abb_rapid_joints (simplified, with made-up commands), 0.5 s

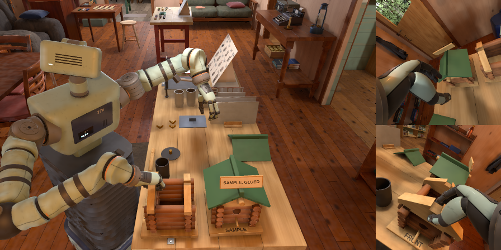R joints 78 56 -48 113 102 -74 58, 502 -42 167, -22 26 -94, 77 64 0, 20, tips 13 21 105, 17 54 105, 3 54 105. L joints 106 84 -57 111 120 -95 69, 529 226 331, 1 0 -100, -97 26 -1, 38, tips 12 -14 104, 18 -64 105, 3 -64 105. Torso joints 153. Base. Camera 960 -430 836, -51 64 -58, 79 62 0
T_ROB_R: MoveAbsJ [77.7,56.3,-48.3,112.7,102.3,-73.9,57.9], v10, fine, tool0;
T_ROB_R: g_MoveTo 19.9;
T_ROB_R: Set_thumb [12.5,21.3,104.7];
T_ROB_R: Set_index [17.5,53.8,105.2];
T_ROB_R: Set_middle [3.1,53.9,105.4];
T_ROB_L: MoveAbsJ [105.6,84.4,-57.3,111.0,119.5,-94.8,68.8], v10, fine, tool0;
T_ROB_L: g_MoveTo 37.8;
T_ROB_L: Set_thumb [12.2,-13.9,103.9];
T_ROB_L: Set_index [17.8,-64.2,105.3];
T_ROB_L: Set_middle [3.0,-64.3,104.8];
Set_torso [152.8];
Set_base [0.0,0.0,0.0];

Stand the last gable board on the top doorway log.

T_ROB_R: MoveAbsJ [76.1,55.9,-48.8,112.7,100.4,-72.8,57.1], v30, fine, tool0;
T_ROB_R: g_MoveTo 5.2;
T_ROB_R: Set_thumb [12.6,26.8,103.8];
T_ROB_R: Set_index [17.9,51.4,104.5];
T_ROB_R: Set_middle [3.7,52.1,104.7];
T_ROB_L: MoveAbsJ [105.6,84.4,-57.3,111.1,119.5,-94.8,68.9], v10, fine, tool0;
T_ROB_L: Set_thumb [12.3,-14.3,103.9];
T_ROB_L: Set_index [17.8,-64.4,105.3];
T_ROB_L: Set_middle [3.0,-63.6,104.8];
Set_base [0.1,0.1,0.0];
